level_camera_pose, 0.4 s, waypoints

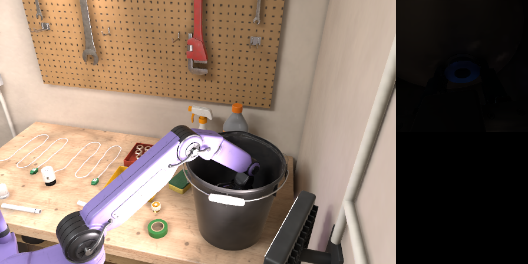R 93 771 707, -25 95 -18, 57 0 -82, 52. Camera 796, 0 52 85, 100 0 0
R523693427475595482557500418052

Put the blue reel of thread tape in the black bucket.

R523693427475595483557500418066
